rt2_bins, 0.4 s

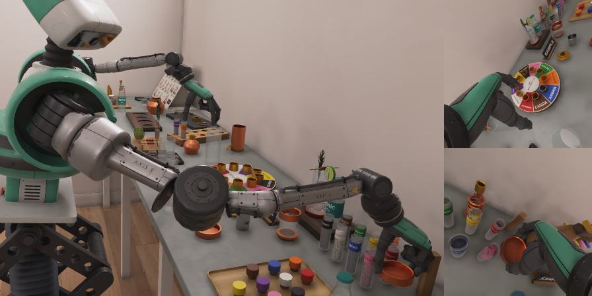R 691 -469 90, 0 0 -100, 96 -27 0, 65, tips 15 5 124, 24 85 125, 6 85 125, -10 42 56, -22 42 51. L 505 302 221, 0 -1 -100, -83 56 0, 88, tips 15 5 124, 23 -97 125, 6 -99 125, -10 -40 66, -22 -39 60. Base. Camera 29 -1024 568, 38 88 -30, 93 -37 7

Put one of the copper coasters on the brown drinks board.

0 112 134 171 128 128 153 122 128 128 128 128 128 128 128 128 128 128 128 128 128 128 128 117 56 103 129 128 132 25 128 130 128 129 127 128 128 129 128 128 128 127 128 128 128 128 128 128
